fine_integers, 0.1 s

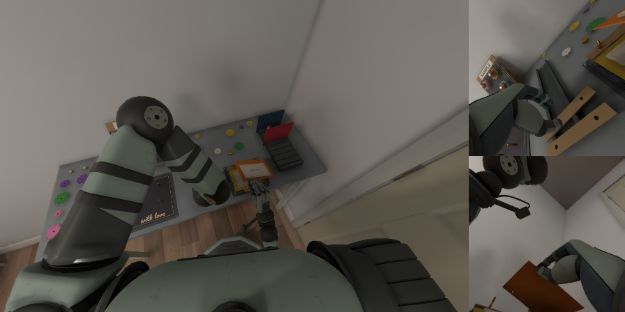R 362 -95 107, 94 34 -5, 13 -22 97, 0, tips 14 35 104, 14 44 105, 6 38 53, -8 36 47. L 384 88 55, 1 0 -100, -91 -42 -1, 28, tips 13 -19 105, 20 -59 106, 6 -60 106, -9 -34 56. Base. Head -6 57. Camera 122 -8 684, 53 -5 -84, -10 -99 0
36193,-9470,10670,12789,14050,16090,0,1399,3492,10365,1381,4439,10509,555,3770,5307,-826,3649,4694,38401,8803,5491,-26395,16960,-206,2781,1285,-1927,10465,1975,-5939,10554,563,-5998,10559,-874,-3404,5558,0,0,0,-1006,10016

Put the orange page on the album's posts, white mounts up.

33884,-7261,9443,12620,13958,16149,9,1571,4468,9978,1585,3395,10091,555,3772,5300,-825,3657,4696,38385,8821,5496,-26391,16963,-209,2803,1274,-1940,10465,1974,-5913,10554,560,-6022,10557,-873,-3403,5568,2,-1,0,-1009,10014
